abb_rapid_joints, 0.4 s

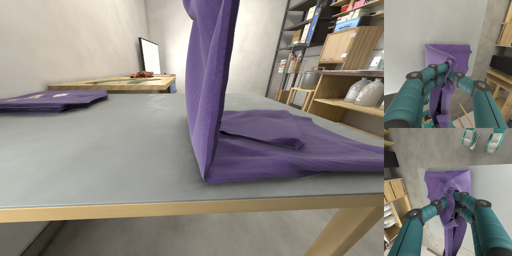R joints 157 23 -83 86 125 -111 -14, 345 56 296, 12 -41 -90, -28 86 -43, 0, tips 0 -7 142, 12 10 144, -12 7 144. L joints 129 69 -69 90 -62 87 -17, 540 118 308, 13 -39 -91, 28 -87 41, 0, tips 0 5 142, 12 -8 144, -12 -8 144. Torso joints 385. Base. Head 15 25. Camera 185 24 142, 88 23 -42, 26 -97 0
T_ROB_R: MoveAbsJ [157.3,23.2,-82.7,85.8,125.1,-111.5,-13.9], vmax, fine, tool0;
T_ROB_R: g_MoveTo 0.0;
T_ROB_R: Set_thumb [0.0,-6.7,142.2];
T_ROB_R: Set_index [11.5,9.5,144.5];
T_ROB_R: Set_middle [-11.5,7.0,144.1];
T_ROB_L: MoveAbsJ [129.3,69.4,-68.7,89.6,-62.5,86.7,-17.0], vmax, fine, tool0;
T_ROB_L: g_MoveTo 0.0;
T_ROB_L: Set_thumb [0.0,5.2,141.9];
T_ROB_L: Set_index [11.5,-7.5,144.4];
T_ROB_L: Set_middle [-11.5,-8.0,144.4];
Set_torso [385.2];
Set_base [0.0,0.0,0.0];
Set_head [14.9,24.9];

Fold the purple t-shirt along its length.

T_ROB_R: MoveAbsJ [159.3,18.5,-83.4,80.6,126.2,-111.3,-14.4], vmax, fine, tool0;
T_ROB_R: Set_thumb [0.0,17.7,126.2];
T_ROB_R: Set_index [11.5,-10.9,133.9];
T_ROB_R: Set_middle [-11.5,-11.8,134.3];
T_ROB_L: MoveAbsJ [129.2,73.9,-69.1,91.7,-60.8,87.2,-19.1], vmax, fine, tool0;
T_ROB_L: Set_thumb [0.0,-18.6,126.6];
T_ROB_L: Set_index [11.5,12.8,133.8];
T_ROB_L: Set_middle [-11.5,12.0,133.9];
Set_base [8.0,-25.4,0.0];
